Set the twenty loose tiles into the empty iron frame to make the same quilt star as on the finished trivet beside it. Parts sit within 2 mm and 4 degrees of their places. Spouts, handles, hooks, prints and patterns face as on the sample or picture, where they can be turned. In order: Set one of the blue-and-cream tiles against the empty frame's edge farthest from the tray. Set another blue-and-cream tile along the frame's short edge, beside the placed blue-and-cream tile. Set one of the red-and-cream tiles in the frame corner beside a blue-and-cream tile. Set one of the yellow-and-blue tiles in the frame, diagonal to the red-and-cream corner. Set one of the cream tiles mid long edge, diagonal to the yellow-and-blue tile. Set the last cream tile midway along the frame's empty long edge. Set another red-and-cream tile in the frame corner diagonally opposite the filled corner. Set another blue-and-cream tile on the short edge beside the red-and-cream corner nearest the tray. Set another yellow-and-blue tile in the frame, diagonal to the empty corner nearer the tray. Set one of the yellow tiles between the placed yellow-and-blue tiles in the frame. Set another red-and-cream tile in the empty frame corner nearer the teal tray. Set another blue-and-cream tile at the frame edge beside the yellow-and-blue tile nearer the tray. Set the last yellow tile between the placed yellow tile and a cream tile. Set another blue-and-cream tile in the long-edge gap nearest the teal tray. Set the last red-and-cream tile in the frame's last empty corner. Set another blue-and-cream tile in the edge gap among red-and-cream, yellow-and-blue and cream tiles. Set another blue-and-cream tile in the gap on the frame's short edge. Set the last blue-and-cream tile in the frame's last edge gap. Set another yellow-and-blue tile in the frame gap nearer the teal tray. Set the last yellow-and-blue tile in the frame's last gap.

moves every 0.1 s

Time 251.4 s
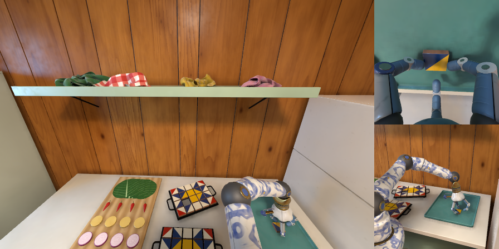C521 R626692368525597495549491587046t500466633i526516633m474514633e542603336

R500496500t500503502i496497498m504498498
R499492500t500505500i493495496m506497496
R497488500t500506499i492494496m506497497e495496499
R495484501500499500500t500507497i492493496m506497498e492494498
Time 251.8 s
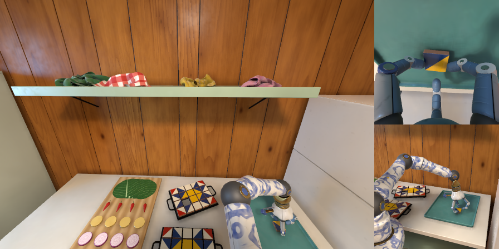C521 R625689368525597496549491587041t500466636i524516632m480512630e541602335

R487482504t500508495i494492497
R477483507500498500500m502499500
R466486511500496500500i496491497
R459490513500496501500
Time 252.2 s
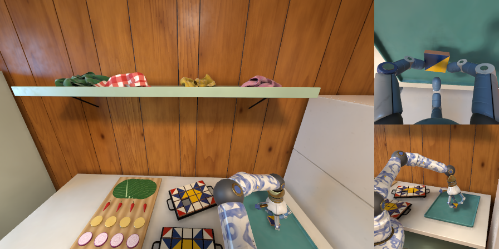C521 R615682371525597497545491589039t500467635i523517633m483510629e533597333

R454495514500495501500t500507497i496491497m499500501e467496493
R452499514499495501500t500506497i497491497
R451500515499495500500m499501501
R451500515500495500500i497491497
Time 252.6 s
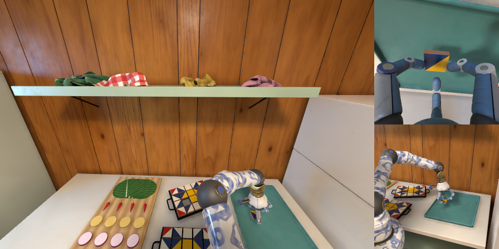C521 R595681377525597498539491592040t500466635i524517633m482510630e519595329

R451500515500495501500m499501500e472500491
R451500515500495501500e473502491
R451500515500495501500e475502490
R451500514500495501500e477502490
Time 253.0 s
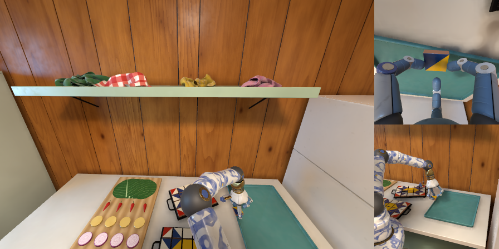C521 R573681384525597501532491594041t500466635i525516634m481511630e507596325

R452500515500495501500t500507497i495491497m501499500e479503491
R451499515500495501500i495491496e481504491
R451500514500495501500e482505491
R452500515500495501500e484506492
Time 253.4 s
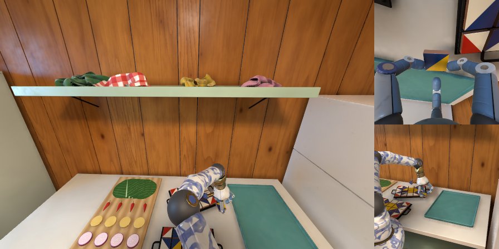C521 R551681390524597502525491597040t500466635i525516634m482510630e498598321

R452500515500495501500e486507494
R451499515500494501500i495492496m499501500e487508495
R451500514500494501500t500506497e488510496
R452501514500495501500i496492497
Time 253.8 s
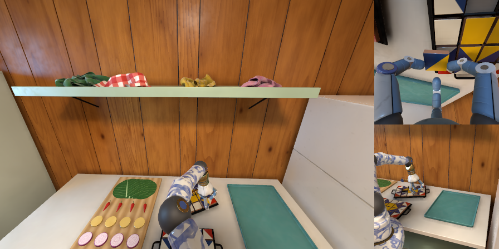C521 R529681397523597504516492598041t500466634i525516634m482511630e492602318

R454502514500495501500
R457503514501495501500
R463504512501496501500t500507497i494492496m501499500
R470505509500497501500
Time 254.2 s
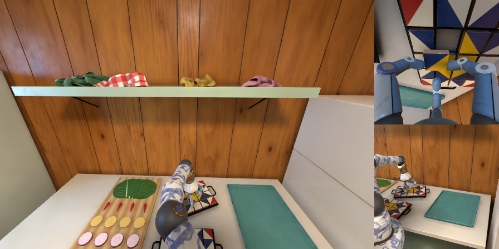C521 R510683402522597506510491599041t500466634i526516634m482511630e490607319

R480504506500498501500
R488504504
R494502502
Rt500506497i495492496m499501500
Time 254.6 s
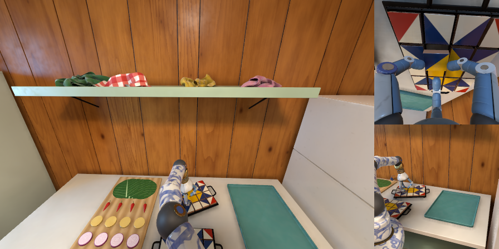C521 R504684404522597506508492599040t500466634i526516634m482510630e490610320

R500500500500499500500
hold
hold
R501503500502500501500
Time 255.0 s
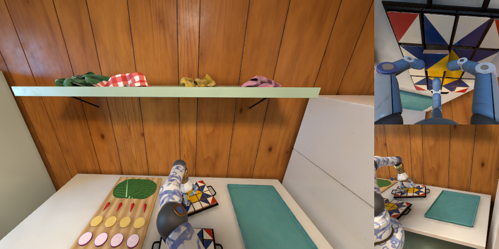C521 R504685404522597507507492599041t500466634i526516634m481511630e490610320

R501506501503501501500i494492496m501499500
R500508501502501501500e496505498
R500508501i494491496
R501506500
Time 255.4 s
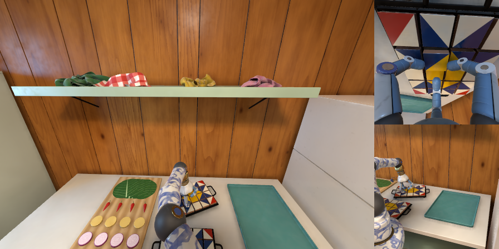C521 R504688405520597509508489599040t500466634i526516634m482510630e489611319

R501503500
R500502499i495492496m499501500
hold
Rt500506498
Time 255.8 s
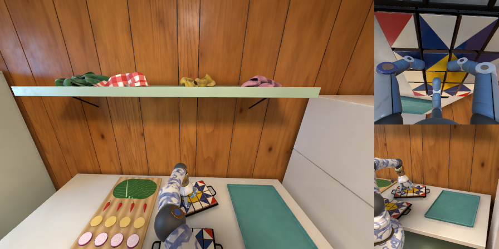C521 R504689405520597509508489599041t500466634i526516634m482511630e488612319

hold
hold
R500499500t500503499i497496498
R500498500t500500499i500500501
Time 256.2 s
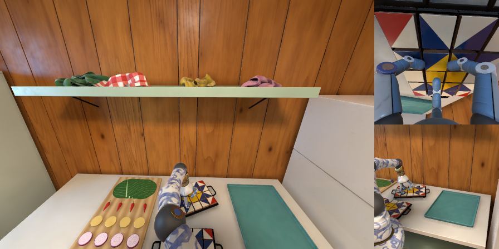C521 R504689405520597509508489599041t500466634i526516634m481511630e488612319

Rt500499500i501501500m499500500
R500497500t500498502i502501500m498501500
R500495500t500497504i504502501m496502501
R500494500t500493509i508504507m487507510
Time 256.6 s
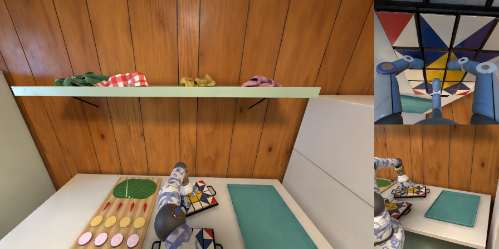C521 R504688405520597509508489599045t500464636i528517634m480512630e488611319

R500490500t500490510i508504510m487508514
R499485499t500487507i513507509m482511513
R498481498t500484503i515508506m482511507
R496478497t500483501i516509503m481511503
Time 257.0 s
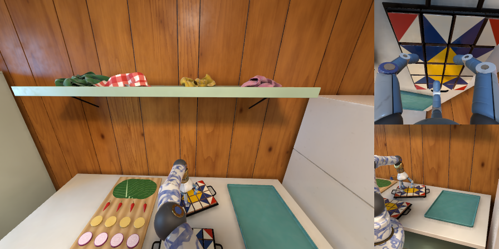C521 R503681405520597509508489599081t500449647i542524645m460524646e489608318

R495476496t500482500i516509501m482510501
R494474495t500481500i516509500m483509500
R493473494500500500500t500482500i516509500m484509500e497489492
R491472494t500487500i514508500m486508500e497490492
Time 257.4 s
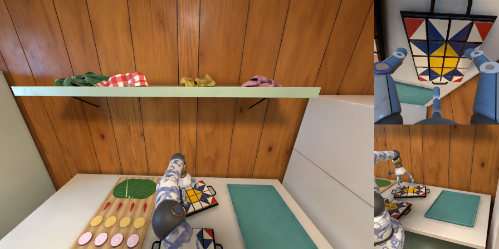C521 R500670402520597510508488599130t500425647i562536647m438536647e488602315

R491473494e499489493
R492473494e500489494
R492475494
R492477494
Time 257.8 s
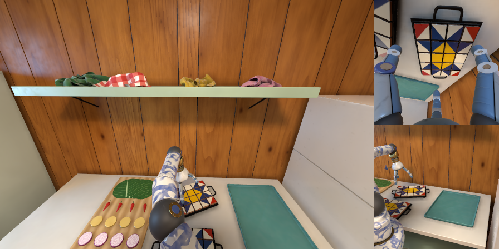C521 R497659400520597510508488599142t500418647i571541647m429541647e488597312

R493480495
R495484496
R496489497
R497493498
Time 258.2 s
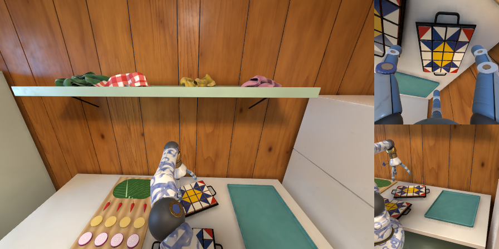C521 R494651398520597510508488599142t500418647i571541647m429541647e488594311

R499496499
hold
hold
hold
